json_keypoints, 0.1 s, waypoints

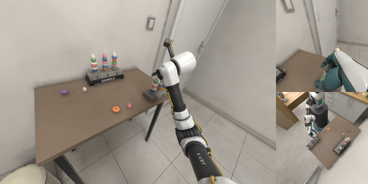R 587 -454 182, 66 20 -73, 29 -96 0, 24, tips 15 20 125, 15 74 126, 6 44 74, -10 40 65, -21 39 59. Base. Head -32 24. Camera 206 -54 431, 64 -49 -60, -51 -85 14
{"arm": {"points": [508.4, -478.0, 269.0, 580.9, -433.1, 181.7, 593.7, -475.4, 181.8], "thumb": [15.4, 19.9, 124.6], "index": [14.9, 74.4, 125.6], "middle": [6.3, 43.8, 73.8], "ring": [-9.9, 40.1, 64.8], "little": [-21.0, 38.6, 59.3]}, "base": [0.0, 0.0, 0.000], "head": [-0.561, 0.414]}

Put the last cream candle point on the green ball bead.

{"arm": {"points": [546.5, -422.4, 286.9, 616.9, -372.6, 200.7, 632.3, -413.9, 200.7], "thumb": [15.5, 19.7, 124.8], "index": [14.9, 74.5, 125.6], "middle": [6.3, 44.1, 73.6], "ring": [-9.9, 40.3, 66.0], "little": [-20.7, 38.6, 59.3]}, "base": [-0.1, 0.1, 0.000], "head": [-0.563, 0.415]}
